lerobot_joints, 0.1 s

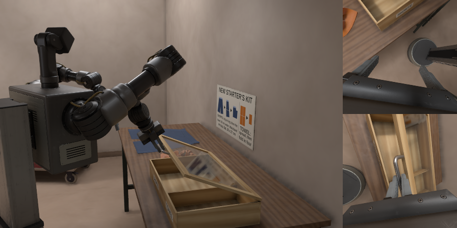R joints 120 6 -121 134 -72 -19 -28, 474 -139 260, 51 -10 -86, 75 -44 49, 10. L joints 114 52 -112 125 -59 13 85, 452 245 273, 5 -34 -94, -99 -17 1, 110. Torso joints 795. Base. Camera -429 -1138 717, 68 70 -22, 72 -70 -1
{"right_j1.pos": 120.2, "right_j2.pos": 5.7, "right_j3.pos": -121.4, "right_j4.pos": 134.3, "right_j5.pos": -71.5, "right_j6.pos": -18.6, "right_j7.pos": -28.1, "right_grip.pos": 9, "left_j1.pos": 114.3, "left_j2.pos": 51.8, "left_j3.pos": -111.8, "left_j4.pos": 124.9, "left_j5.pos": -59.3, "left_j6.pos": 13.4, "left_j7.pos": 85.5, "left_grip.pos": 100, "t1.pos": 794.7, "forward.pos": 0.0, "left.pos": 0.0, "turn_left.pos": 0.0}

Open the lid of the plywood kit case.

{"right_j1.pos": 125.0, "right_j2.pos": 8.9, "right_j3.pos": -120.0, "right_j4.pos": 132.9, "right_j5.pos": -72.3, "right_j6.pos": -14.5, "right_j7.pos": -33.0, "right_grip.pos": 0, "left_j1.pos": 114.3, "left_j2.pos": 51.8, "left_j3.pos": -111.8, "left_j4.pos": 125.0, "left_j5.pos": -59.3, "left_j6.pos": 13.3, "left_j7.pos": 85.6, "left_grip.pos": 100, "t1.pos": 795.0, "forward.pos": 0.1, "left.pos": 0.0, "turn_left.pos": 0.0}
